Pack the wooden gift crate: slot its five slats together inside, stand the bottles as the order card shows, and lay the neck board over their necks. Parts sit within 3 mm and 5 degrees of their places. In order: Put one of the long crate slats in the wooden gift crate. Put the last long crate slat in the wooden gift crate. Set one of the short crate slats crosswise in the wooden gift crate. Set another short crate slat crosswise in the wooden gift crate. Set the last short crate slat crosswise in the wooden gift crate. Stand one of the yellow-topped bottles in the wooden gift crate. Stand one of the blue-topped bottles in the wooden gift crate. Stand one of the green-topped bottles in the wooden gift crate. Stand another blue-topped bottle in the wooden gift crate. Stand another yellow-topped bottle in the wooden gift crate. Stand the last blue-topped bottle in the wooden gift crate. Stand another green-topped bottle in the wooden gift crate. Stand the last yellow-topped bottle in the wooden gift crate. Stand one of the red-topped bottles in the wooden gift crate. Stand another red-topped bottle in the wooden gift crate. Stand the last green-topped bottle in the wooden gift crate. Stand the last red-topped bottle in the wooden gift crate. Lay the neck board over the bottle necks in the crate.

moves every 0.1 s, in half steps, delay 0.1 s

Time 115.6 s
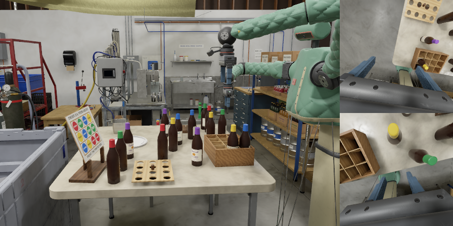C512 R607597783500600499499501600055e676529892 L568534592500600500495500600110e682454541

R493518613502514501500
R495514582502510501500
R498508553500506500500
R498500521
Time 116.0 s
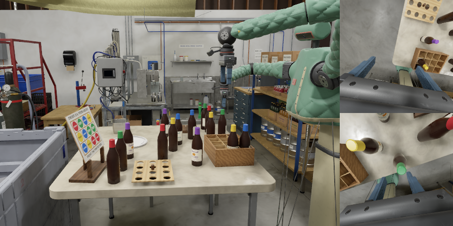C512 R606601804500600500508500600055e692530897 L568534592500600500495500600110e682454541

R500498504
R502496496502500501500
R504496497
R504500497
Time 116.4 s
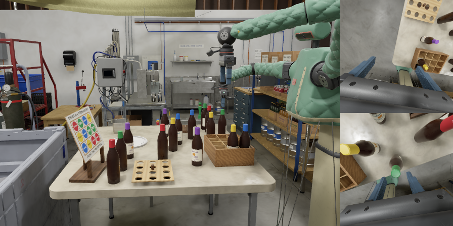C512 R605602806500600500508500600055e693530897 L567534592500600500495500600110e682454541

R504522497
R504544497
R503556499
R501554498
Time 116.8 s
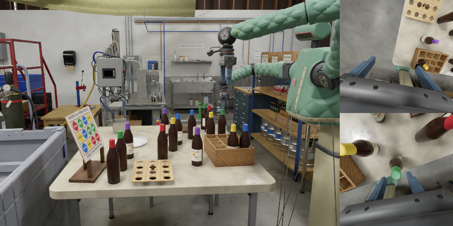C512 R605609806500600500508500600055e691532897 L568534592500600500495500600110e682454541

R502546496
R504532497
R504516497
R503502499
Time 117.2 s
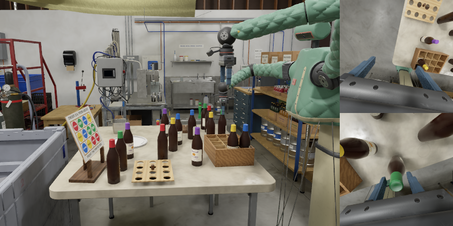C512 R605618806500600500508500600055e690534896 L567534592500600500495500600110e682454541

hold
R503496499500500500460
R503496499500500500460
R503498499500500500460
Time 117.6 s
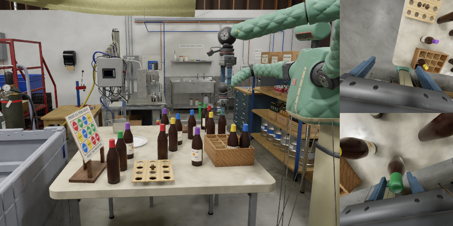C512 R605618806500600500508500600055e690534896 L568534592500600500495500600110e682454541

hold
R503498499502500501467
hold
hold
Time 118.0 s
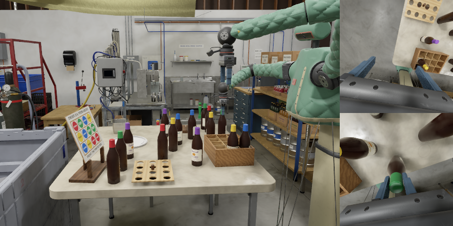C512 R605618806500600500508500600033e690534896 L568534592500600500495500600110e682454541

hold
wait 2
R503478499
R502456496
R499418488500500500500e487482498
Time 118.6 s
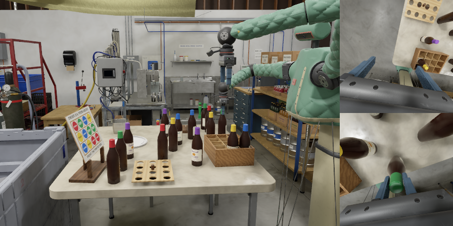C512 R605615806500600501508499600033e690533896 L567534592500600500495500600110e682454541

R497384479e483476498
R492372458499496502500e461476489
R489378437499494502500e436478480
R485390423498494499500e417476474
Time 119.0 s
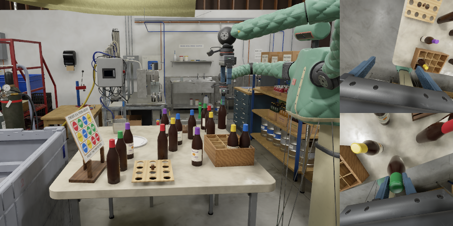C512 R604591798500600501506499600033e684528895 L568534592500600500495500600110e682454541

R478396413500494500500e402472467
R477404406500492500500e392470457
R478414400500490500500e385466448
R477438393499490502500e382466437
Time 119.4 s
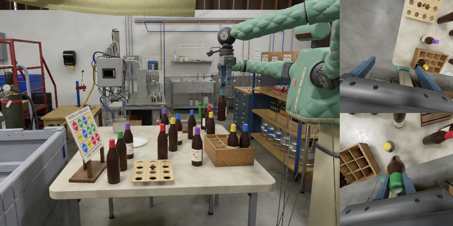C512 R597570775501600500499500600033e663521886 L567534592500600500495500600110e682454541

R476460383499490502500e375476427
R474480378500490500500e374480417
R473494375500490500500e375488406
R474504373500490500500e383492404
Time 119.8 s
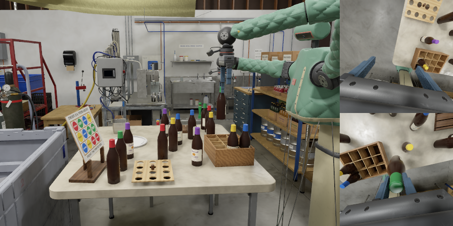C512 R592568752500600500493500600033e638517870 L568534592500600500495500600110e683454541

R473510375500490500500e389494396
R472516381499490502500e400500395
R473522379499490502500e405508390
R476528383500490500500e411518387
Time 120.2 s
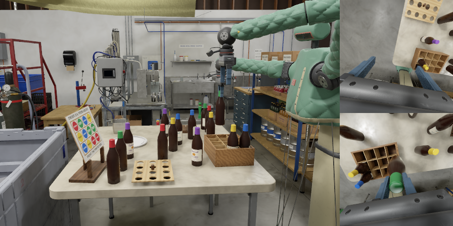C512 R585573725500600500485500599033e617516848 L567535592500600500495500600110e683454541

R475532385500490500500e418520381
R474532386499490502500e429522387
R473530393499490502500e439522389
R478522409500492500500e451518397
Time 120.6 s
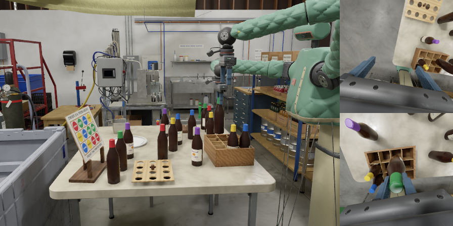C512 R579582696501600500477500597033e602519824 L567535591500600500495500600110e683453541

R482518424502494501500e461518416
R488506452499496502500e476512441
R495502473499496502500e485510459
R499498493e492510480
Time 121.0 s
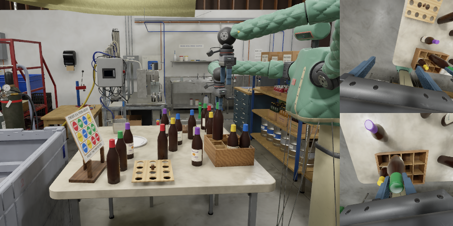C512 R576585686500600500474500597033e596521811 L567535591500600500495500600110e683454541

R499492502500500500500e495506488
Re496504489
hold
hold
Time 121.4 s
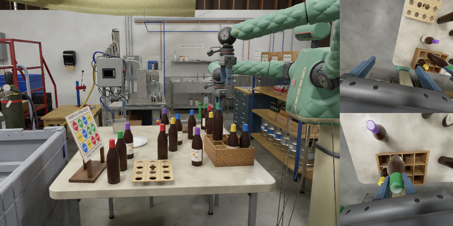C512 R576585686500600500474500597033e596522810 L568534592500600500495500600110e683455541

hold
hold
R504492504
R505492507
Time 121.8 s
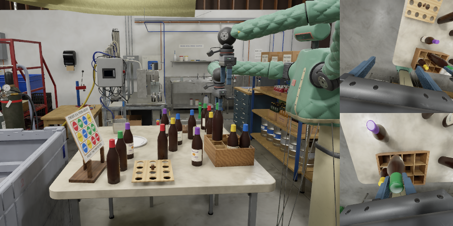C512 R576585685500600500474500597033e596521810 L568535591500600500495500600110e683455541

hold
hold
R502492501
hold
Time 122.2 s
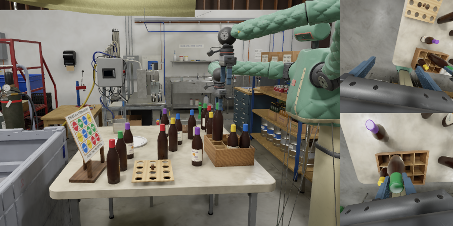C512 R576585686500600500474500597033e596521811 L568534592500600500495500600110e683454541

R502502501
R504520502501500498500
R504530502
R503532504499500497500
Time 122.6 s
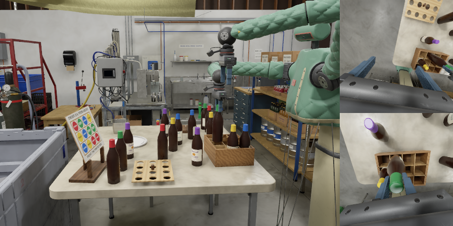C512 R576590685501600500474500597033e596524810 L568535592500600500495500600110e683455541

R503536504
R503550504
R504564502
R504572502
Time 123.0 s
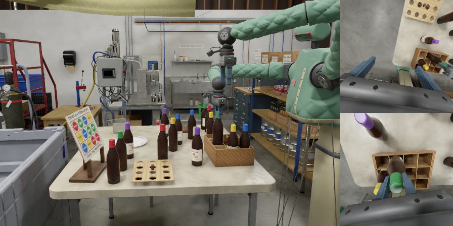C512 R576605686502600500474501597033e596532810 L568534592500600500495500600110e683454541

R504566502
R503548504e496528485
R503532504
R504516502
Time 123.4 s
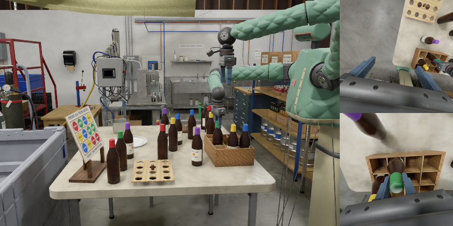C512 R576615685502600500474501597033e596538809 L567535592500600500495500600110e683454541

R505506503
R503504504
hold
hold
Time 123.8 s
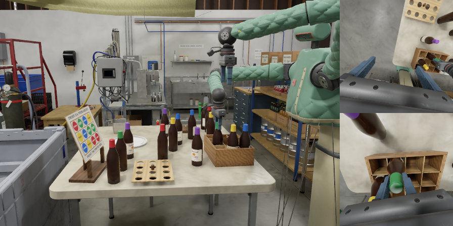C512 R576616685502600500474501597033e596538809 L568534592500600500495500600110e683454541

hold
R501494503
hold
hold
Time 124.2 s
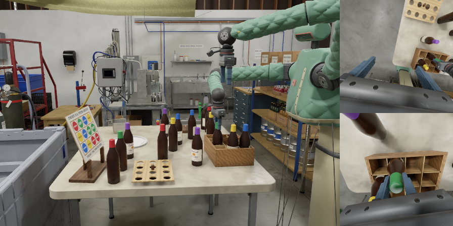C512 R576616685502600500474501597033e596539809 L567535592500600500495500600110e683455541

hold
R504492502
hold
hold
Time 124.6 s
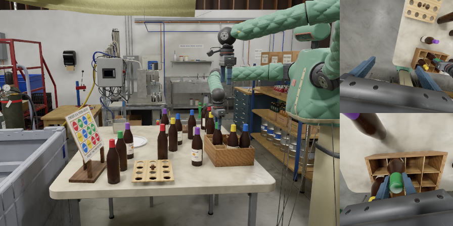C512 R576616685502600500474501597033e595538809 L568534592500600500495500600110e683455541

hold
hold
R503496504500500500515
hold
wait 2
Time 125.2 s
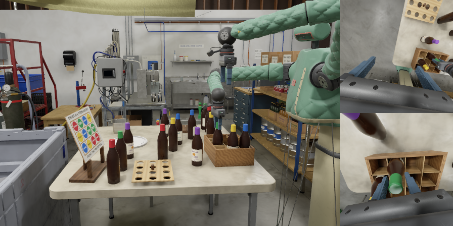C512 R576616685502600500474501597048e596538809 L568534592500600500495500600110e683454541

R504492502
R504480502
R503452504
R503416504
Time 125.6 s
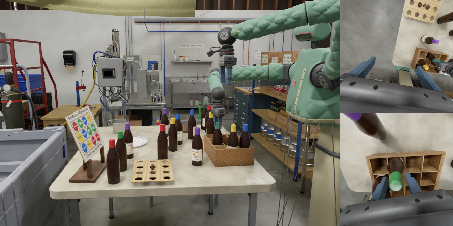C512 R576609685502600500474501597048e596536809 L567535592500600500495500600110e683455541

R500408509499500502507
R492428521
R472456542
R453480568
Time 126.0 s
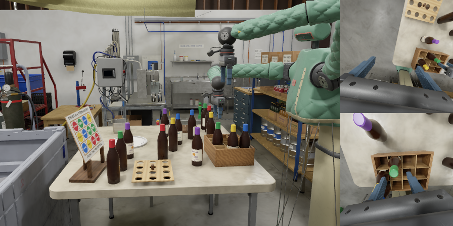C512 R573596690501600500474501596055e597528814 L568534591500600500495500600110e683454541

R436494589e522500551
R428498600e523500552
R427498602e525502548
R429498603
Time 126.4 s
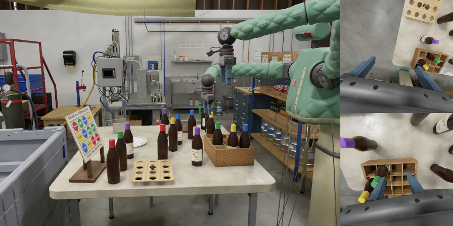C512 R557596710502600499474501596055e604527828 L567534592500600500495500600110e683454541

R429500603
R427498602501500503500
R426508604
R425512606e513510522
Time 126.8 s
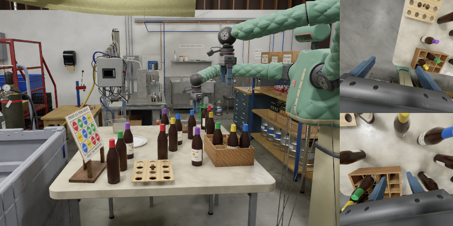C512 R539597735501600500474501596055e610529839 L568534592500600500495500600110e684456541

R425514606e510508516
R425514606e506508510
R429514603501500503500
R433508594
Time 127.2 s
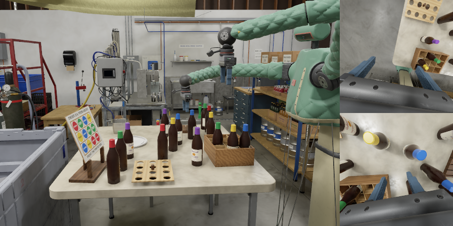C512 R522601757501600500474500596055e614530844 L567535592500600500495500600110e683455541

R445506580
R463502551
R482500527
R495498511
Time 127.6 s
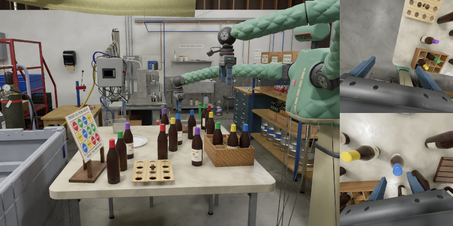C512 R515602767500600500474500596055e615531846 L568534592500600500495500600110e683455541

hold
hold
hold
hold
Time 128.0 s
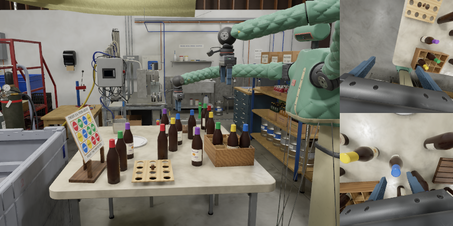C512 R515602767500600500474500597055e615531846 L568534592500600500495500600110e683455541

hold
R503496499
hold
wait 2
R502522501
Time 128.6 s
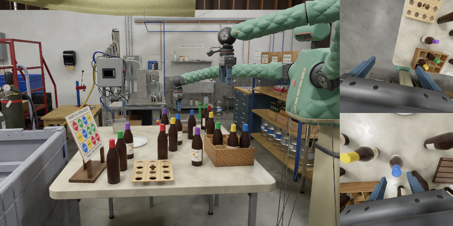C512 R514601767500600500474500596055e615531846 L568534592500600500495500600110e683455541

R502548501
R502560501
R499556502
R501546503
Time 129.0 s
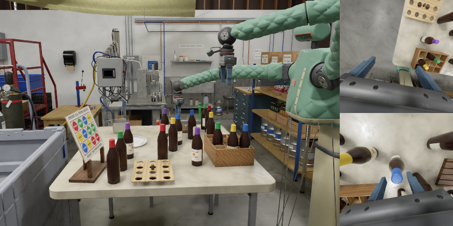C512 R514615767500600500474500596055e614537844 L567535592500600500495500600110e683455541

R503532504
R504516502
hold
hold
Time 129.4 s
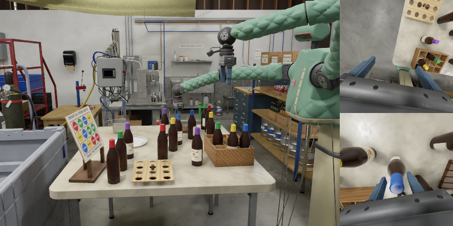C512 R514619767500600500474500596055e614539844 L568534592500600500495500600110e683455541

R504496502500500500460
R503498504500500500460
R501498503500500500460
R502498501500500500467
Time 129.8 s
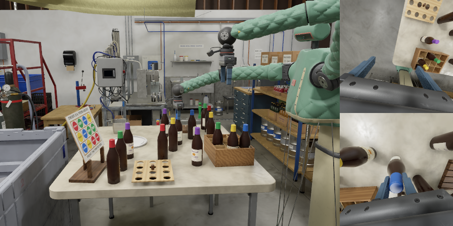C512 R514618767500600500474500596033e614539844 L568534592500600500495500600110e683455541

hold
hold
R504478500
R505454498e492482489
R512412488e493464492
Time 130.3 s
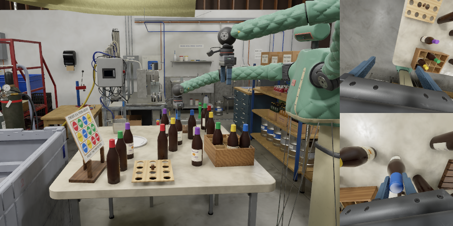C512 R514617767501600500474500596033e614537844 L567535592500600500495500600110e683455541

R527378478e496454496
R543366463e495454493
R556378450e494458490
R564386438e493458487
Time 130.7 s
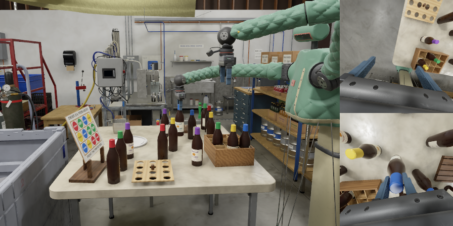C512 R522591759500600500474500596033e615526847 L568534592500600500495500600110e684455541

R568396435e490464484
R570400432e487464478
R567402433e486462475
R570402432e485462472
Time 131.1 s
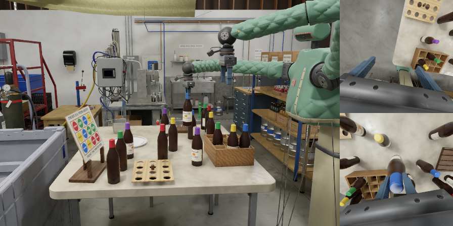C512 R537570745500600500474500597033e615517845 L567535592500600500495500600110e683455541

R576400428e482464469
R582412425499500502500e480462463
R587432420e478470460
R593454412e472478453
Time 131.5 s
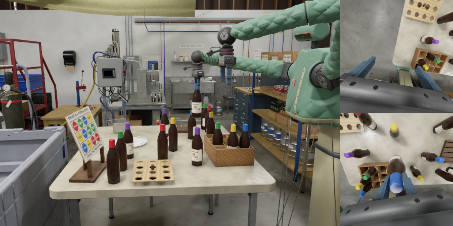C512 R554553728499600500474500597033e613508841 L568534592500600500495500600110e684455541

R595476408e469484446
R595488407e467486441
R595492408e465490436
R594494410e464492433
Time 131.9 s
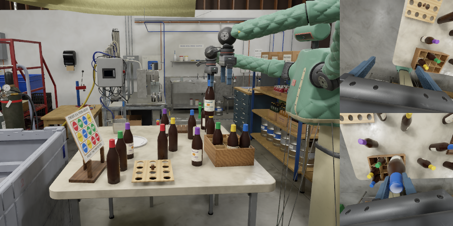C512 R574551708499600500474500597033e608504830 L567535591500600500495500600110e683455541

R595500411e463492426
R585520424e465506431
R568546440e469522442
R549580460e471544454
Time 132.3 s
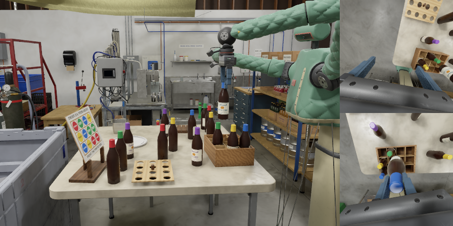C512 R590555692499600500474500597033e601504817 L568534591500600500495500600110e683455541

R529596477e476556468
R513580493e483548476
R506550501e490532488
R505520503e494520490
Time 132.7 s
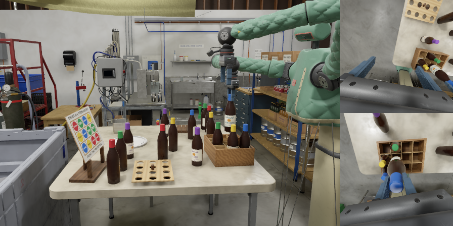C512 R595574687500600500474500597033e598513814 L567535592500600500495500600110e683454541

Re496510491
R504490500
hold
R501498503
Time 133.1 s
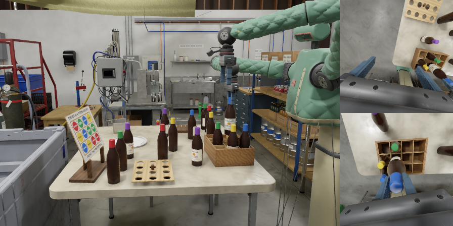C512 R595576687499600500474500597033e598513813 L568534591500600500495500600110e683455541

R502516505499500502500
R502536505
R502550505499500502500e495532497
R503550504e494532490
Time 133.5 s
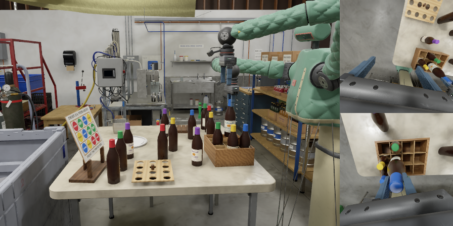C512 R595585687498600499474500596033e598518814 L567535592500600500495500600110e683455541

R505540503e494532490
R506534501e495526493
R504542502e496528491
R504556502e495540493
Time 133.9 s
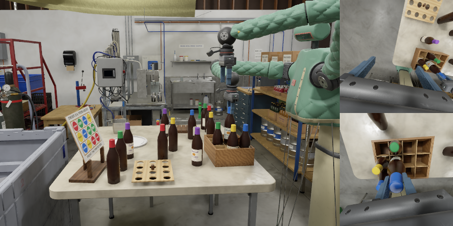C512 R595594687498600499474501596033e597523813 L568535592500600500495500600110e683455541

R503570504e494548486
R501572503e495544487
R503562504
R503540504
